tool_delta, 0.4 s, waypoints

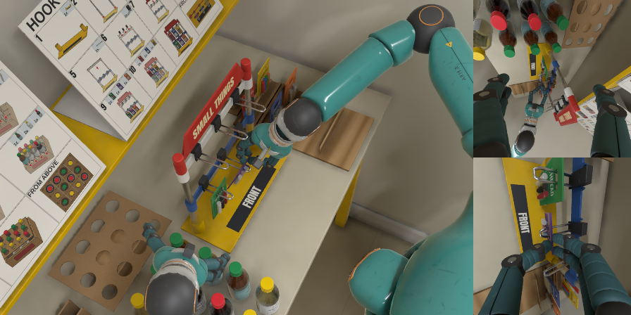R -35 1049 649, -46 87 17, -76 -49 42, 0, tips 0 -8 145, 12 7 146, -12 7 146. L -147 905 376, -6 76 64, -87 -35 34, 126, tips 0 75 145, 12 -74 147, -12 -74 147. Base. Camera 1208, -5 85 53, 100 6 0

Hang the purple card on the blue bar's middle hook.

R498514514478502496500t500515492i500487494m500488494 L500500500 B500500500
